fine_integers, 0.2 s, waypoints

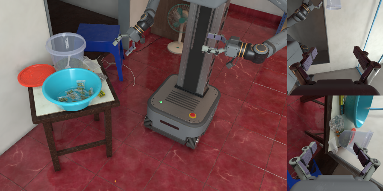R 285 -352 645, 64 -38 -67, 58 -34 74, 106. L 366 145 913, 15 -99 0, 99 15 0, 106. Camera 1461 429 1538, -67 -34 -66, -50 86 6
28468,-35179,64469,20485,11777,5186,10590,36650,14456,91259,10962,12839,-10967,10600

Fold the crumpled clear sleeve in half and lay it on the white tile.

done
